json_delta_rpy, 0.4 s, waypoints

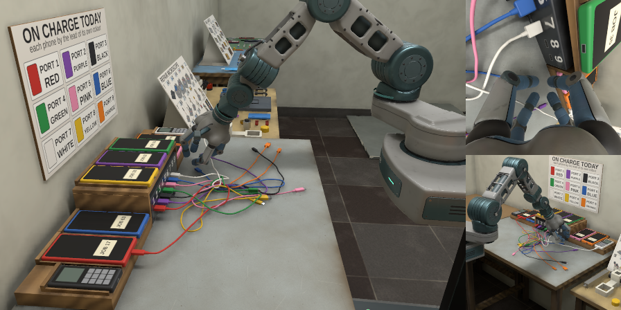R 662 -141 53, 53 -22 -82, 27 -88 40, 29, tips 0 -25 157, 23 0 158, 0 24 157, -24 0 157. Base. Camera 433 862 530, 11 -90 -42, -99 -12 0

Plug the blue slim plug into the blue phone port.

{"arm": {"position": {"x": -0.1, "y": -0.1, "z": 2.9}, "grip": 0.12, "thumb": {"thumb_x": 0.0, "thumb_y": 2.0, "thumb_z": 1.0}, "index": {"index_x": -3.5, "index_y": 0.0, "index_z": 0.0}, "middle": {"middle_x": 0.0, "middle_y": -3.5, "middle_z": 0.0}, "ring": {"ring_x": 3.8, "ring_y": 0.0, "ring_z": 0.0}}, "base": {"forward": 0.2, "left": 0.0, "turn_left": 0.0}}
